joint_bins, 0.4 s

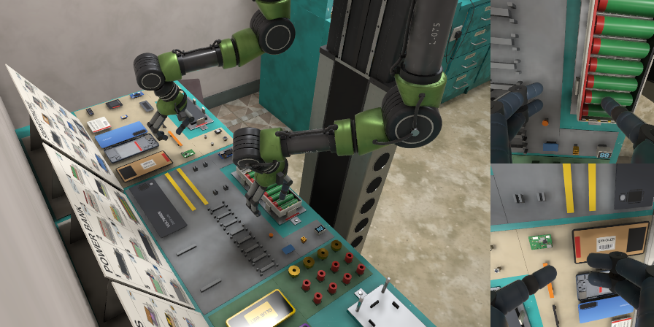R joints 18 -12 96 -11 -113 -20, 321 -314 892, 14 -1 -99, 99 1 14, 33, tips 0 -26 130, 12 24 131, -12 24 131. L joints -42 -13 88 27 -105 42, 209 38 851, -1 0 -100, -100 0 1, 72, tips 0 45 145, 12 -44 147, -12 -44 147. Torso joints 833. Base. Camera 695 623 1670, -42 -61 -67, -83 56 2

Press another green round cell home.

128 128 129 128 128 128 67 128 128 128 128 128 128 128 128 128 128 129 123 128 131 126 145 128 128 128 128 128 128 128 128 128 127 128 128 128
